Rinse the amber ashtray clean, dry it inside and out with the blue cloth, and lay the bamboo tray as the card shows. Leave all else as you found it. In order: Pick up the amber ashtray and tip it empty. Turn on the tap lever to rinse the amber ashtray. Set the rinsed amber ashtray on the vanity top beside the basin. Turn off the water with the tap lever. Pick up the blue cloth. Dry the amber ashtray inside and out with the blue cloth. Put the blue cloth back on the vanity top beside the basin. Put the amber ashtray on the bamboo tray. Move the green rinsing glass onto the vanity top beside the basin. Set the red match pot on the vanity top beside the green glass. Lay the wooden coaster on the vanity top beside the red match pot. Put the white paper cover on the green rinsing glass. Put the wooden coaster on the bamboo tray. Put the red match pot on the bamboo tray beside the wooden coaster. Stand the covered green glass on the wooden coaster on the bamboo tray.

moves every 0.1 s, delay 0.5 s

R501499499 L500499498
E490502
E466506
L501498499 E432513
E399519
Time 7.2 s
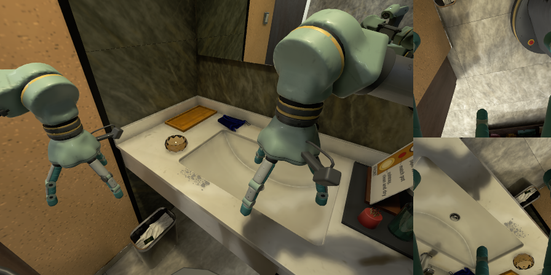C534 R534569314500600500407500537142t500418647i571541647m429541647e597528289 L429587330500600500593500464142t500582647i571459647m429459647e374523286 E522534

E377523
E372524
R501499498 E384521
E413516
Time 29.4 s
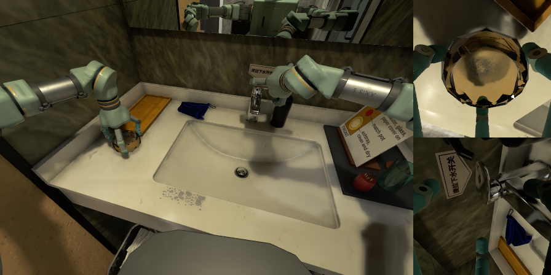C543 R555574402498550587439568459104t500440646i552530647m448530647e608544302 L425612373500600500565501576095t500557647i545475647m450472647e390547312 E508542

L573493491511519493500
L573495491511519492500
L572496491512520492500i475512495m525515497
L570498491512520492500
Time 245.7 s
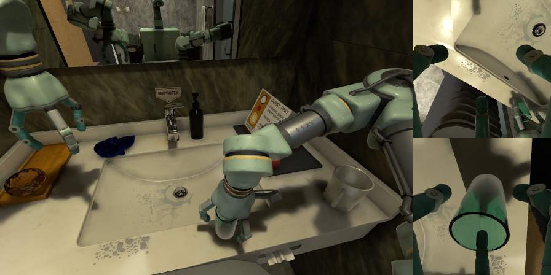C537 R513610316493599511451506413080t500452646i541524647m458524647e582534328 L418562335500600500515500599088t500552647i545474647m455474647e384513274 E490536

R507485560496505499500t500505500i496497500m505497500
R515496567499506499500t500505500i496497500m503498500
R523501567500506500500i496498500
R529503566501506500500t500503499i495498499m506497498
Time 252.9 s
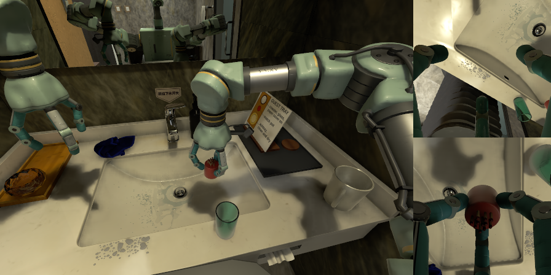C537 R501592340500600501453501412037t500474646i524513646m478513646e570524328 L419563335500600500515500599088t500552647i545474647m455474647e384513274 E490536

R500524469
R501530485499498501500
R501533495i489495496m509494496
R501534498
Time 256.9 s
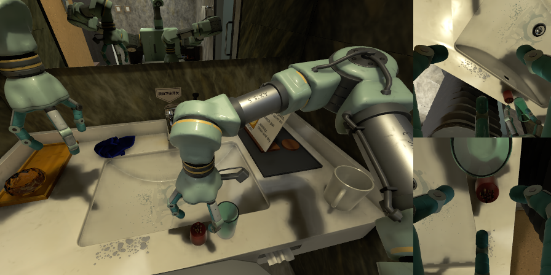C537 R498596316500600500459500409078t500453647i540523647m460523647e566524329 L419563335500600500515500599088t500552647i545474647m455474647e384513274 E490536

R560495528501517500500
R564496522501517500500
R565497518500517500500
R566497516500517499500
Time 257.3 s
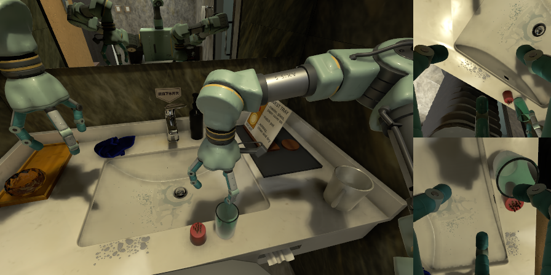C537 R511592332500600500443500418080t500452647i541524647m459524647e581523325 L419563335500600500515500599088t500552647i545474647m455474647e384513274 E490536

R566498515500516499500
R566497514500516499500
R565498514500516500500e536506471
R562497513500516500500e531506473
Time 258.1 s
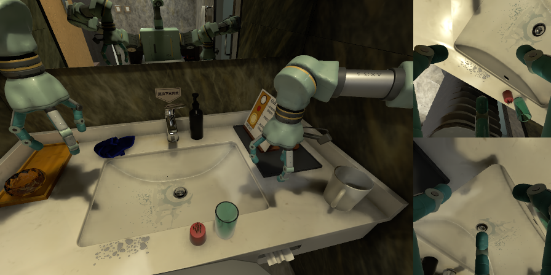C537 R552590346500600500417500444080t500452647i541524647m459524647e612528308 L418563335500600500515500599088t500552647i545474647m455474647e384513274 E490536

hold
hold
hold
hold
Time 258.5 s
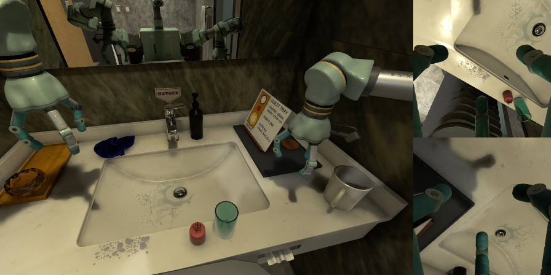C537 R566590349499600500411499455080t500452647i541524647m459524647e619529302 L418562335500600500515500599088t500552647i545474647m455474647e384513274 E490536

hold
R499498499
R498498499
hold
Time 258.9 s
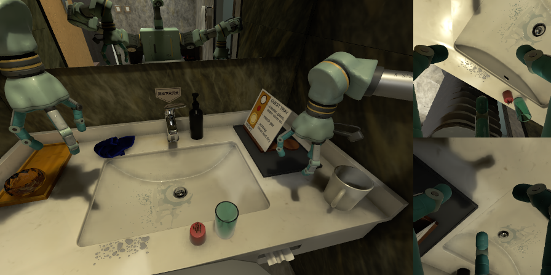C537 R567590350500600500411500455080t500452647i541524647m459524647e619529302 L418563335500600500515500599088t500552647i545474647m455474647e384513274 E490536

hold
hold
R500499498
hold
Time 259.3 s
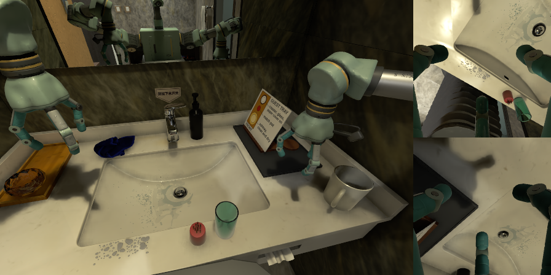C537 R567590350500600500411500455080t500452647i541524647m459524647e619529302 L418562335500600500515500599088t500552647i545474647m455474647e384513274 E490536

B500500505
B500499518
B500499536
B500498552
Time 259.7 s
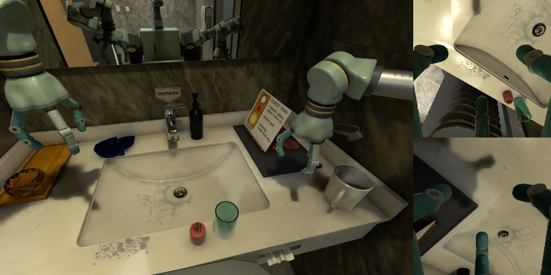C537 R567590350500600500411500455080t500452647i541524647m459524647e619529302 L418562335500600500515500599088t500552647i545474647m455474647e384513274 E490536

B500498561
B501498561
B501498554
B500499540
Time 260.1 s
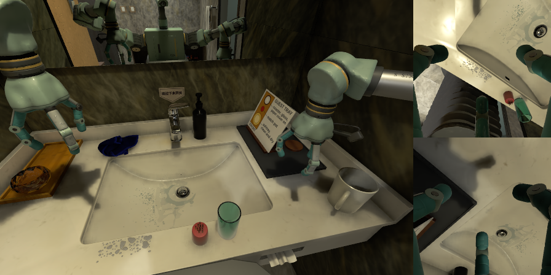C537 R567590349500600500411500455080t500452647i541524647m459524647e619529302 L418562335500600500515500599088t500552647i545474647m455474647e383513274 E490536

B500499521
hold
hold
hold
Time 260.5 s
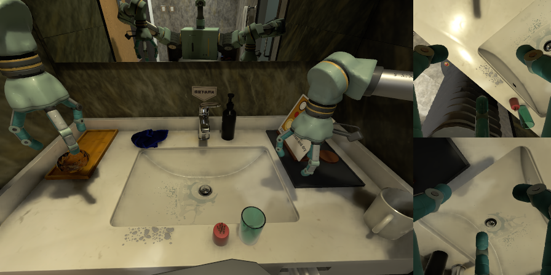C537 R567590350500600500411500455080t500452647i541524647m459524647e619529302 L418563335500600500515500599088t500552647i545474647m455474647e384513274 E490536

hold
hold
R507500499
R518503499
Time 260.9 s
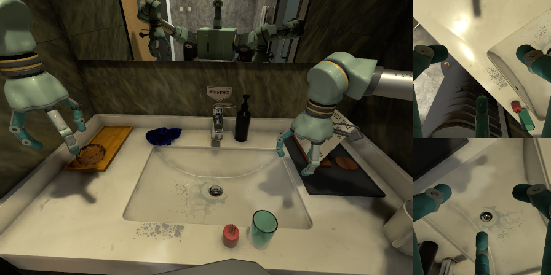C537 R567590349500600500411500455080t500452647i541524647m459524647e619529302 L418562335500600500515500599088t500552647i545474647m455474647e384513274 E490536

R536507499
R551510499500501500500
R562512499
R566513499
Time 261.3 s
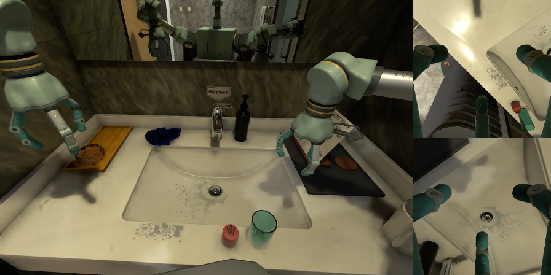C537 R567590350500600500411500455080t500452647i541524647m459524647e619529302 L418563335500600500515500599088t500552647i545474647m455474647e384513274 E490536

R567514499500501499500
R567515500
R567515502501501499500
R567516505
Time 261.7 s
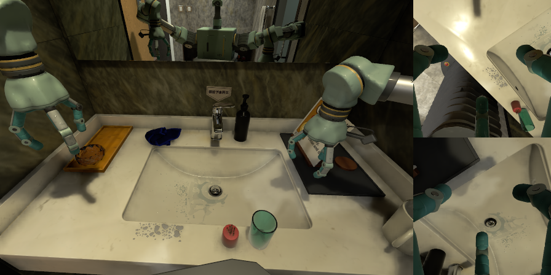C537 R581593350500600500410499456080t500452647i541524647m459524647e626534295 L418562335500600500515500599088t500552647i545474647m455474647e384513274 E490536

R565518511500502499500
R562520518e499513505
R555521529
R546521539
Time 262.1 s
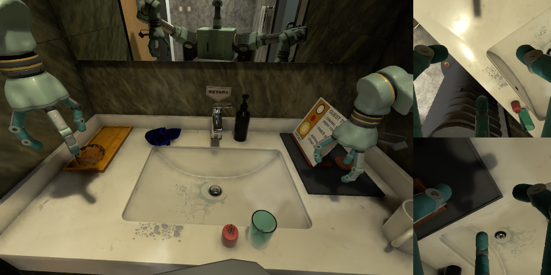C537 R603598351500600500410500456080t500452647i541524647m459524647e633540287 L418562335500600500515500599088t500552647i545474647m455474647e384513274 E490536

R531519549501501500500
R517516554
R506512549
R499508539501501499500
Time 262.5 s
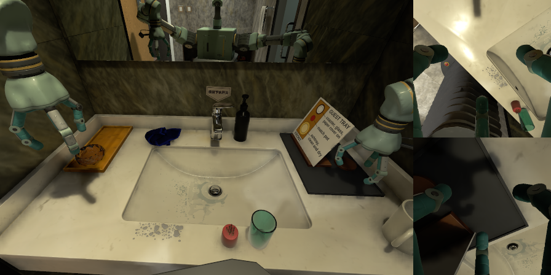C537 R623605356500600499409500458080t500452647i541524647m459524647e634545287 L418562335500600500515500599088t500552647i545474647m455474647e384513274 E490536

R498504524
hold
hold
hold
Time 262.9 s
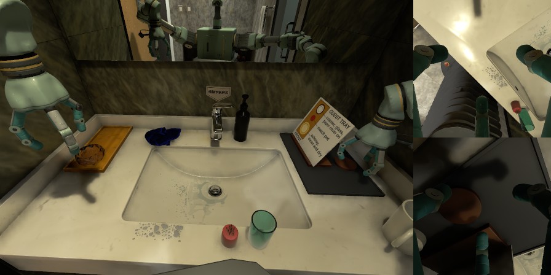C537 R632611372499600499409499459080t500452647i541524647m459524647e623546302 L418563335500600500515500599088t500552647i545474647m455474647e384513274 E490536

hold
hold
hold
hold
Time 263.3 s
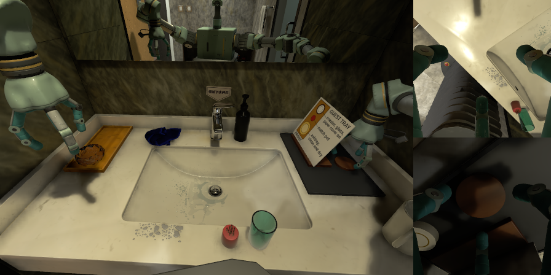C537 R632613379500600500409500459080t500452647i541524647m459524647e617547309 L418562335500600500515500599088t500552647i545474647m455474647e384513274 E490536

R498497498
hold
R499497498
hold
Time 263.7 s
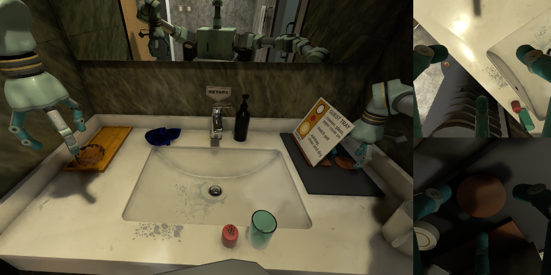C537 R632613379500600500409500460080t500452647i541524647m459524647e617547309 L418562335500600500515500599088t500552647i545474647m455474647e384513274 E490536

hold
hold
hold
R499500498500499500500
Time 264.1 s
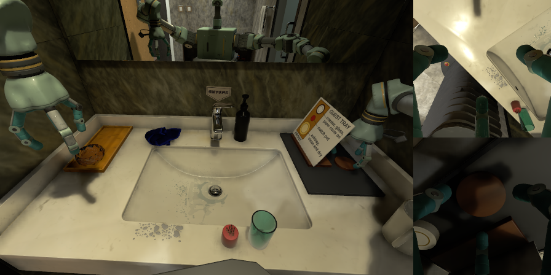C537 R631612379500600500409500459080t500452647i541524647m459524647e617547309 L418562335500600500515500599088t500552647i545474647m455474647e384513274 E490536

R499502499500498500500
R499505499500497500500
R499506499500497500500
R499506498500497500500
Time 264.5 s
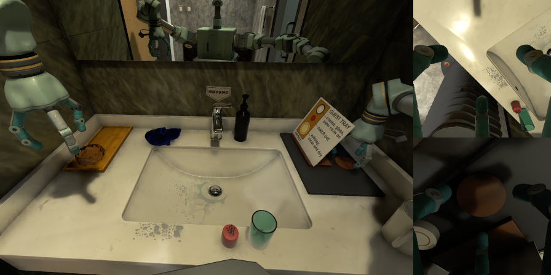C537 R631612379500600500409500460080t500452647i541524647m459524647e617547309 L418562335500600500515500599088t500552647i545474647m455474647e384513274 E490536

R499506498500497500500
R499506498500497500500
R499506499500497500500
R499505499501497500500
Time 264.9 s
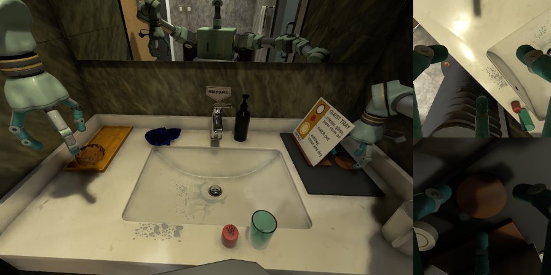C537 R631614379500600500410500457080t500452647i541524647m459524647e616548310 L418562335500600500515500599088t500552647i545474647m455474647e384513274 E490536

R499505499501497500500
R499506498500497500500
R500506498500497500500
R499506499
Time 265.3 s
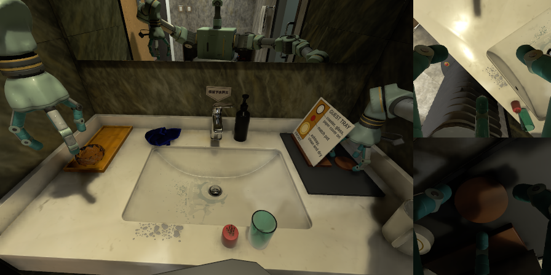C537 R632617379500600500411500454080t500452647i541524647m459524647e616549310 L418562335500600500515500599088t500552647i545474647m455474647e384513274 E490536

R499505499500497500500
R499498498500500500500t500499500
hold
Rt500499500
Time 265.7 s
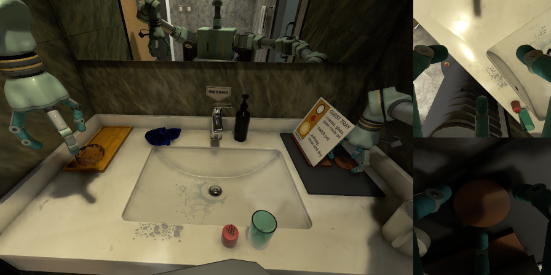C537 R632619379500600500413500451080t500452647i541524647m459524647e616551310 L418562335500600500515500599088t500552647i545474647m455474647e384513274 E490536

hold
hold
R499498498500499500500
Rt500505500i496498500m504498500
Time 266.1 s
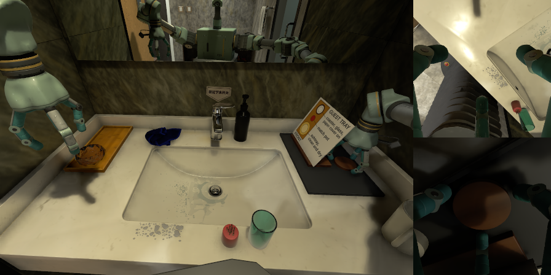C537 R632619379500600500413500450080t500452647i541524647m459524647e616551311 L418562335500600500515500599088t500552647i545474647m455474647e384513274 E490536

Rt500510500
R498498498t500506500i496498500m504498500
Rt500505500i496498500m504498500
Rt500503500i496497500m504498500
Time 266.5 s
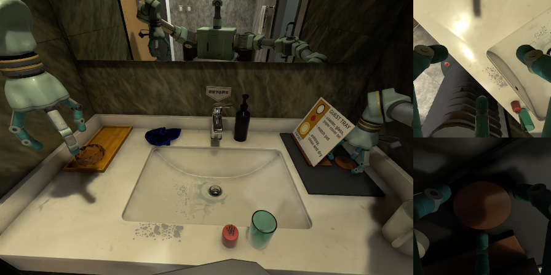C537 R632619379500600500413500451080t500451647i541524647m459524647e616551310 L418562335500600500515500599088t500552647i545474647m455474647e384513274 E490536

Ri496497500m504497500
Ri498498500m502499500
Rt500505499i493496499m506496499
Rt500507498i491495498m509495498
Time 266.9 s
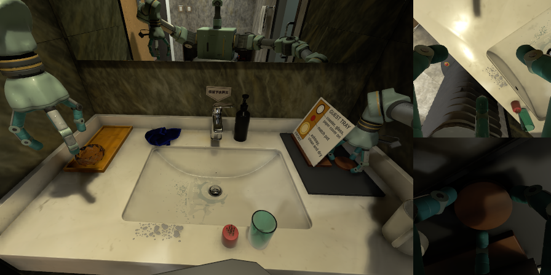C537 R632619379500600500413500450069t500459647i538522647m463522647e616551310 L418562335500600500515500599088t500552647i545474647m455474647e384513274 E490536

hold
Rt500508499i491495498m509495498
Rt500507499
Rt500506499i492496498m507496498
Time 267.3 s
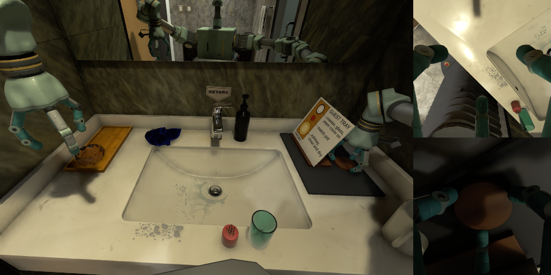C537 R632619379500600500413500450066t500460647i536521647m464521647e616551310 L418562335500600500515500599088t500552647i545474647m455474647e384513274 E490536

hold
Ri493496499
R498499498500498500500t500502500i497498500m503499500
R497500498500496500500t500499500i501501500m499501500
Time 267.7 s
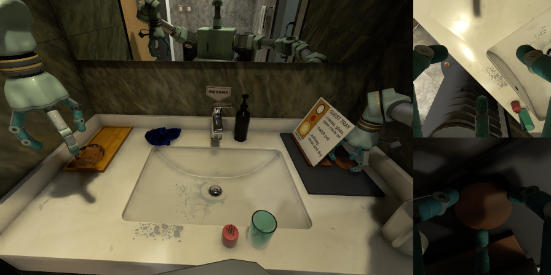C537 R632619379500600500413500450064t500461647i536520647m465520646e616551310 L418562335500600500515500599088t500552647i545474647m455474647e384513274 E490536

R499499499500500500500t500497500i503502500m497502501
R500499499t500496500i504502500m496503501
Rt500496500i504503500m495503500
Rt500494500i505503500m495503500
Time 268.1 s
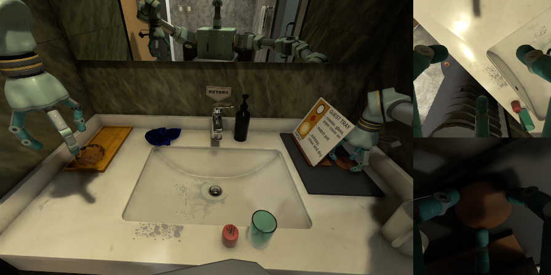C537 R632619379500600500414500450061t500462646i534520646m467519646e616551310 L418562335500600500515500599088t500552647i545474647m455474647e384513274 E490536

Rt500496500i502501500m497502500
hold
Rt500505500i496497500m504498500
Rt500505500
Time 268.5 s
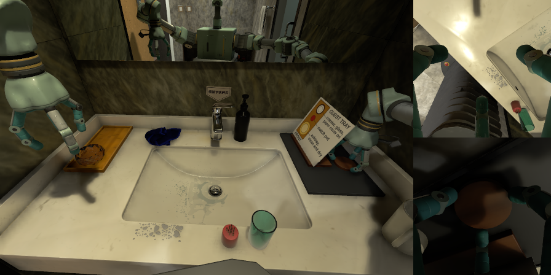C537 R632619379500600500414500450069t500458646i538522646m463521646e616551310 L418563335500600500515500599088t500552647i545474647m455474647e384513274 E490536

Rt500505500i496498500
Rt500504500i496498500m504498500
Rt500501500i498499500m502499500
Rt500504499i494497499m506496499
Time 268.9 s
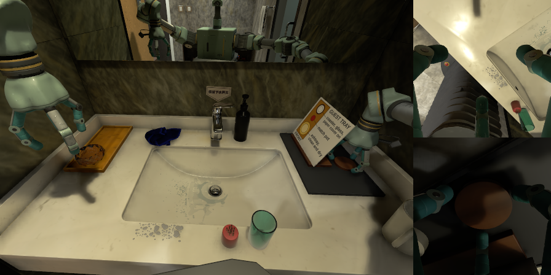C537 R632619379500600500414500450075t500455646i539523646m461523646e616551310 L418562335500600500515500599088t500552647i545474647m455474647e384513274 E490536

Rt500505499i493496499m507496499
Rt500506499i492496499m508496499
hold
Rt500505500i493496499m507496499
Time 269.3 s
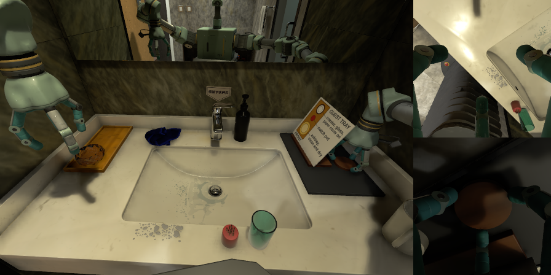C537 R632619379500600500414500450066t500460646i536520646m464521646e616551310 L418562335500600500515500599088t500552647i545474647m455474647e384513274 E490536

Rt500504500
Rt500501500i496498499m504498499
Rt500499500i498499500m502499500
R500500498m501500500
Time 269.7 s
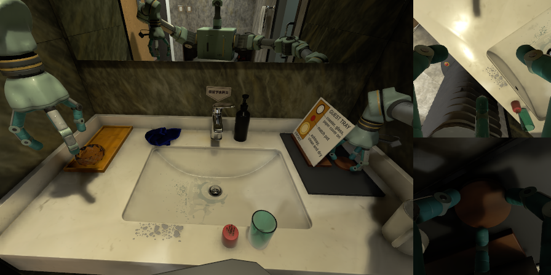C537 R632618379500600500414500450056t500465646i532518646m469518646e616550311 L418562335500600500515500599088t500552647i545474647m455474647e384513274 E490536

R499499498500498500500t500498500i499500500
R499497498500497499500m500501500
R498496499500496499500t500498501
Rt500497501i501501501m498501501
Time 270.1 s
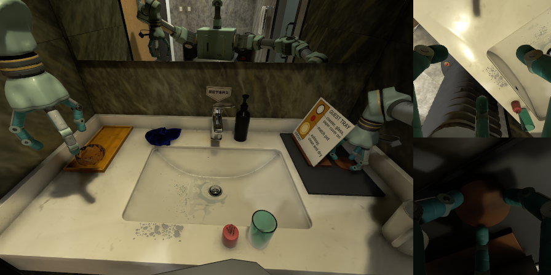C537 R632618379500600500414500450054t500467646i532518646m469518646e616550311 L418563335500600500515500599088t500552647i545474647m455474647e384513274 E490536

R498496498500498500500t500493501i506503501m494503501
R499497498t500490500i509505500m491505500
Rt500491500i508505500m492505500
hold
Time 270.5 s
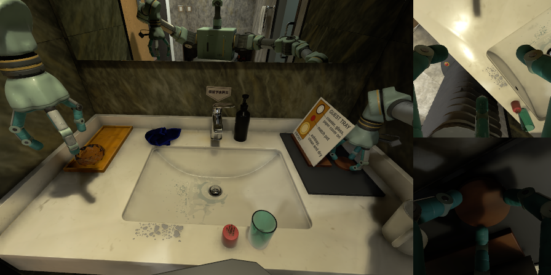C537 R631618379500600500415500448055t500465646i531518646m469518646e616550310 L418563335500600500515500599088t500552647i545474647m455474647e384513274 E490536

hold
hold
hold
R498499498
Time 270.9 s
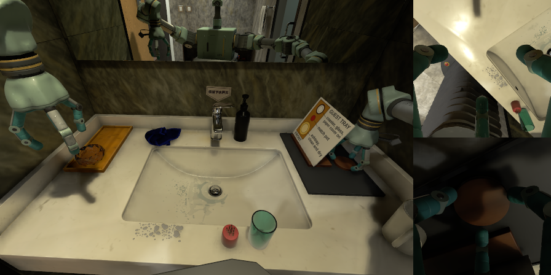C537 R631618379500600500416500446073t500455646i538522647m462522647e616550310 L418562335500600500515500599088t500552647i545474647m455474647e384513274 E490536

R498501498
R499504498
R499506498
R499506499
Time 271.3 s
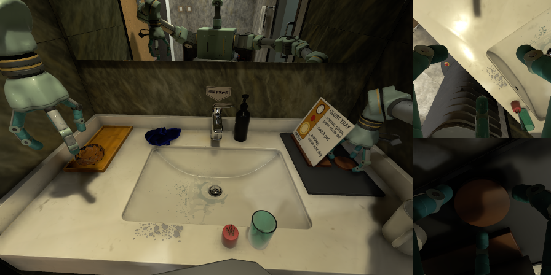C537 R631618379500600500416500446077t500453647i540523647m460523647e616550310 L418562335500600500515500599088t500552647i545474647m455474647e384513274 E490536

R499505499
R499503499
hold
hold
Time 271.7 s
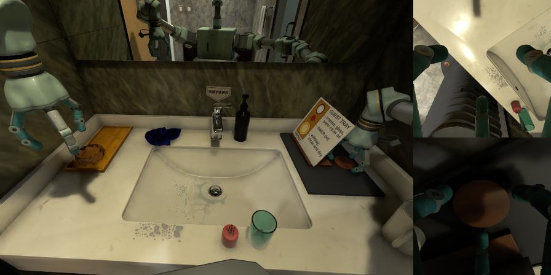C537 R631619379500600500416500446077t500453647i540523647m460523647e616551310 L418562335500600500515500599088t500552647i545474647m455474647e384513274 E490536

Rt500503500i498499500m502499500
Rt500505500i496498500m504497500
Rt500505500
Rt500505500m504498500
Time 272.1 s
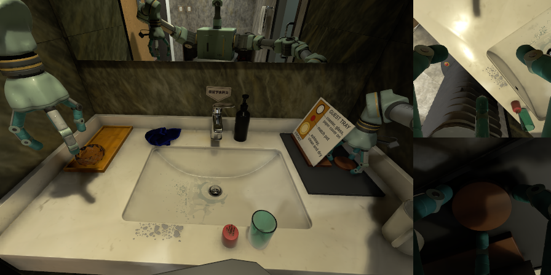C537 R631620379500600500416500446077t500453647i541523646m460523646e616551311 L418562335500600500515500599088t500552647i545474647m455474647e384513274 E490536

Rt500505500
Ri495498500m504498500
Rt500501500i498499500m502499500
Rt500505499i493496499m507496499
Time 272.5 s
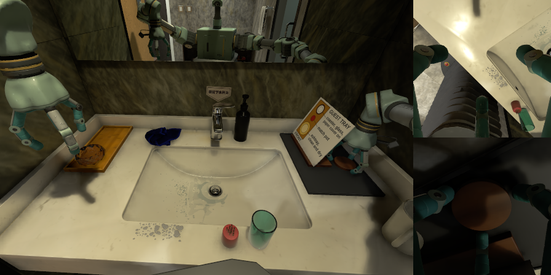C537 R631620379500600500416500446074t500457647i541523646m460523646e616551311 L418563335500600500515500599088t500552647i545474647m455474647e384513274 E490536

Rt500507499i489495499m510494499
hold
Rt500507499i489494499m509495499
hold
